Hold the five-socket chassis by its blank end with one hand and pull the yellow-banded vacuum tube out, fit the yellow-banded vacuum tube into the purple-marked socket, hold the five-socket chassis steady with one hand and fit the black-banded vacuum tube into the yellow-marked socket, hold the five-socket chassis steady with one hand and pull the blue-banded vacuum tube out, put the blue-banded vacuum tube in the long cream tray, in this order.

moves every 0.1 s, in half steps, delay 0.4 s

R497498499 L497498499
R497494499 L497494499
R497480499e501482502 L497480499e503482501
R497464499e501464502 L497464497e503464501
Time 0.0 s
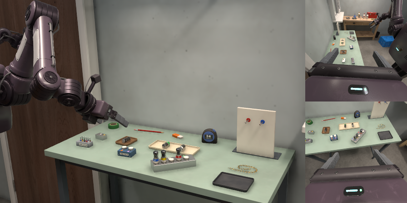C515 R464595537548565559580494441110e410504549 L359555692573531439435503424110e251563689

R497452497e499454503 L497452497e503454501
R497446497e496454506 L497448497e504452501
R497452499e499458504 L497452499e504454501
R498458501e501460504 L497458499e503458501
R500464500e503462501 L497466499e500462500
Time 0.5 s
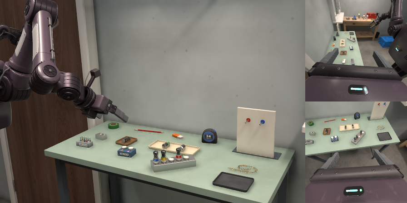C515 R464589537548565559580494441110e409500549 L360549692573531439435503424110e251559689

R499478498e508470497 L497478499e498472501
hold
hold
R497498499
hold
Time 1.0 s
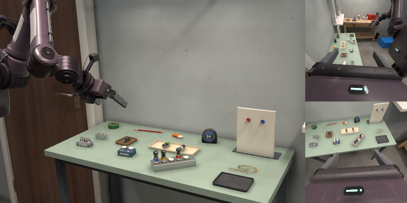C515 R465578537548565559580494441110e409489550 L360538692573531439435503424110e251547689

hold
hold
R502498495497500499500
R511498490496502499500
R522500484491502499500e518508515
R533500478487502498500e527512523
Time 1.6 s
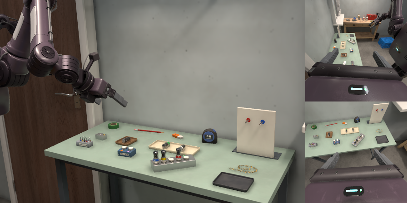C515 R465577537548565559580494441110e410487549 L359538692573531439435503424110e251545689

R542500475485504499500e530516526
R552500472484504497500e532520527
R562498470482502496500e538526529
R571498472479502494500e541532534
R578498475478502493500e545536538
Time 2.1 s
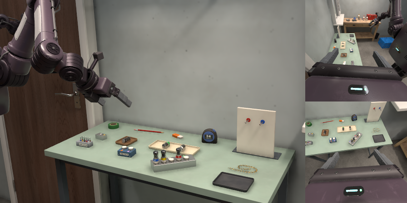C515 R468577534549568555580490440110e413488552 L359537692573531439435503424110e251545689

R585498484478500491500e546542537
R593500494479496488500e546550537
R596504501481494487500e548558534
R597510511483494489500e546564531
R596516522487492487500e543568527
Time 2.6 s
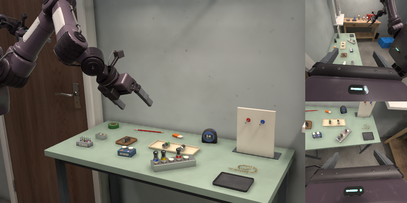C515 R488578526553575539578476442110e424496559 L360537692573531439435503424110e251545689

R593524532489488487500e541572522
R586532540492486488500e537574517
R578540547497486491500e533578510
R567548553501484491500e528578503
R555554557504482494500e524578496
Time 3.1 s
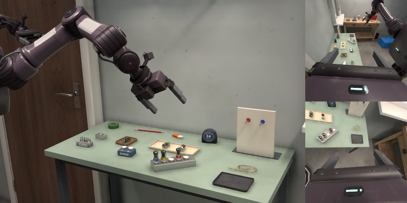C515 R515580528558576530578459452110e437513567 L360538692573531439435503424110e251545689

R543556557508482497500e520576489
R530558555510482499500e514572485
R516560552513482500500e510566480
R506558549513484502500e507556477
R498554543514486504500e502552476
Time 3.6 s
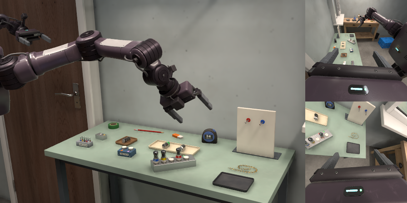C515 R535591540559572536580452464110e445533568 L360537692573531439435503424110e251545689

R490548537515486506500e501550472
R484542533515486507500e500544470
R480536528513488508500e499536473
R477532525511490507500
R477524520511492507500
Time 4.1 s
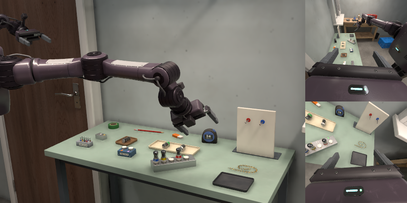C515 R542608555551568552586456473110e448550562 L360538692573531439435503424110e250545689

R480518515510492505500
R480514511508494506500
R484510508506496504500
R489504506503498503500
R492500503
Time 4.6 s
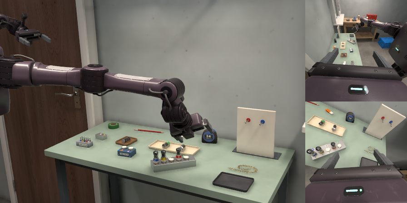C515 R538620564540564566591466478110e447559554 L360538692573531439435503424110e250545689

hold
hold
hold
hold
hold
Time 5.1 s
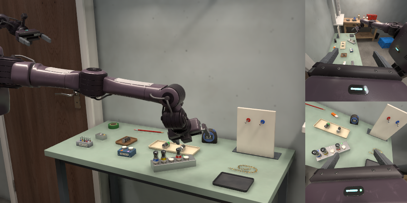C515 R535623566535561571593471480110e447561551 L360537692573531439435503424110e251545689

R493494498
hold
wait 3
R496498495e499506504
R499498490496500499500
R503500484492500501500
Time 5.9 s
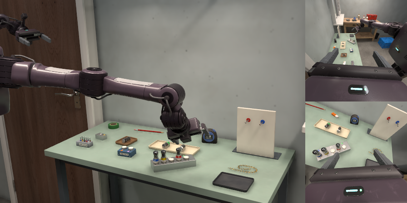C515 R534623566535561571593471480110e447561551 L360537692573531439435503424110e251545689

R505500477490502501500
R505500471487504500500e500500506
R507498466487504498500e502504512
R510498463483504500500e500502506
R512496460481504500500e501500502
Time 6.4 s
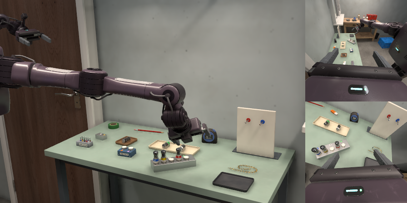C515 R535624563534564568594471481110e447561551 L360538692573531439435503424110e251545689

R513492458478504499500e500500506
R514490453477502500500e501500502
R514486455477502500500e501500502
R512484456475502500500e500502506
R514482459473502501500e503500508
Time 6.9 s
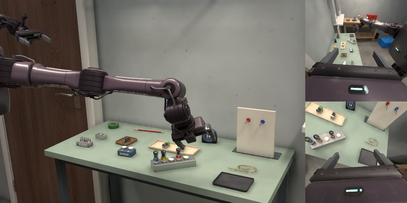C515 R539623553536574556593468482110e447561551 L360538692573531439435503424110e251545689

R513480464471500501500e500500506
R512478466471498501500e500502506
R511478469469496502500e500502506
R508480474468496505500e500502506
R506480479468498505500e501502510
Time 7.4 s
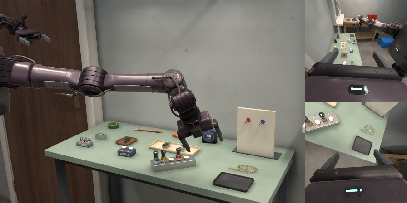C515 R543620541536586536593465489110e447561552 L360537692573531439435503424110e251545689

R502482482467498507500e500502506
R499484485467496509500e499508509
R494488487465496510500e499504511
R493490492463496510500e501502510
R492494496463494510500e499510511
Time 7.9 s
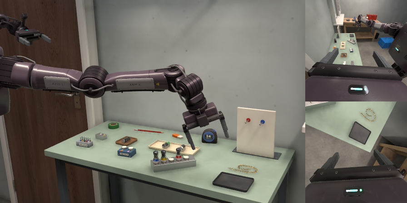C515 R547615534531595509595469502110e447561554 L360538692573531439435503424110e251545689

R489498506462492513500
R492500520462488513500e500508517
R493502534462480513500e499514522
R494508551463474515500e496512527
R493510566465468514500e497512535
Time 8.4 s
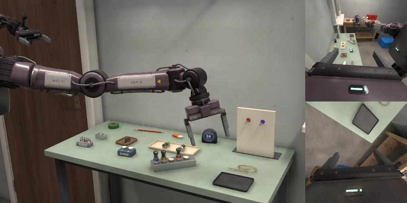C515 R546613532522596480597481514110e447563556 L360538692573531439435503424110e250545689

R491512573465464514500e498514537
R489516580467462515500e496510537
R484516577468464517500e495506540
R481512574469466515500e494506538
R479512568473468513500e493508536
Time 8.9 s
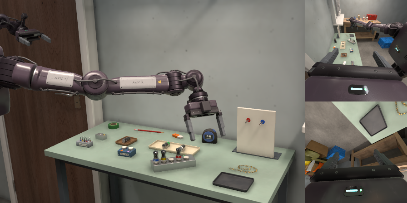C515 R546615546517584448591506540110e446567562 L360537692573531439435503424110e251545689

R478512560475470513500e493506534
R478508552477474512500e494504532
R479506543478478510500e493504530
R480504534482482508500e494504525
R482504527486484507500e493502523
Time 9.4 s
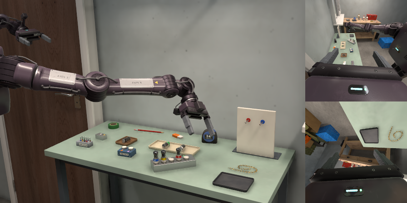C515 R543620567526569432571534562110e445570571 L360537692573531439435503424110e250545689

R484502520489488504500e494500521
R486500513492492503500
R490498508494496502500
hold
hold
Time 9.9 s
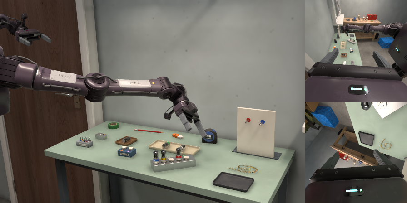C515 R540622577534558426555551566110e444571576 L360537692573531439435503424110e250545689

hold
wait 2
R490496497
hold
R492496494
R492496496
